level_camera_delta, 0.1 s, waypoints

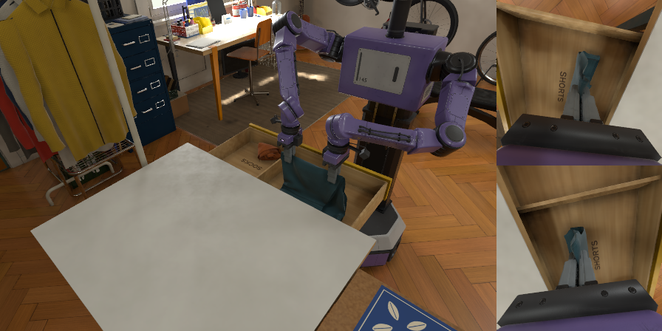R 124 709 973, 0 100 1, 67 -1 74, 8. L 264 709 842, 0 100 0, -67 0 -74, 8. Base. Camera 1567, -3 60 80, 100 5 0

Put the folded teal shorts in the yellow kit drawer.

R501509499500500500496 L500509498500500500496 B499500500
